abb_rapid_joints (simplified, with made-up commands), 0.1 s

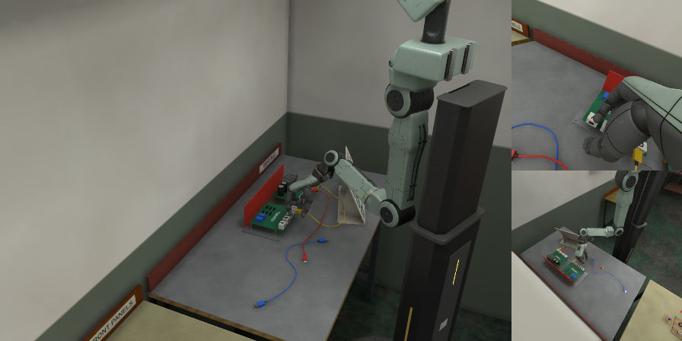R joints 10 -8 113 36 -85 -31, 451 91 112, -17 28 -94, 86 51 0, 17, tips 20 31 149, 20 82 150, 8 52 90, -13 48 79. Torso joints 765. Base. Camera -716 1316 1221, 67 -57 -48, -66 -75 -1
MoveAbsJ [9.5,-8.1,113.2,36.2,-85.4,-30.6], v10, fine, tool0;
g_MoveTo 17.1;
Set_thumb [19.6,30.8,148.7];
Set_index [20.4,81.6,149.9];
Set_middle [7.9,52.3,89.6];
Set_ring [-13.4,48.4,79.3];
Set_torso [764.9];
Set_base [0.0,0.0,0.0];

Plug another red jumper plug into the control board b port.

MoveAbsJ [6.9,-7.5,112.4,38.2,-88.2,-34.4], v200, fine, tool0;
Set_thumb [20.3,30.4,148.4];
Set_index [20.2,80.8,149.4];
Set_middle [7.9,52.2,89.6];
Set_ring [-13.3,48.4,79.4];
